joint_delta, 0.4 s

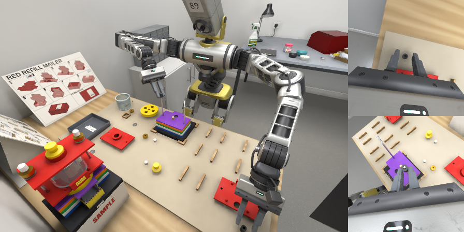R joints 111 56 -101 126 -85 43 13, 416 -68 1012, 35 62 -70, 87 -50 0, 14. L joints 97 40 -122 48 -71 39 5, 686 405 871, 57 0 -82, 1 -100 0, 32. Torso joints 345. Base. Camera 930 335 1398, -66 -43 -62, -52 85 -3

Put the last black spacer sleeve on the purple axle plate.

R495494497499494501504494 L501501500501500500500500 B500500500
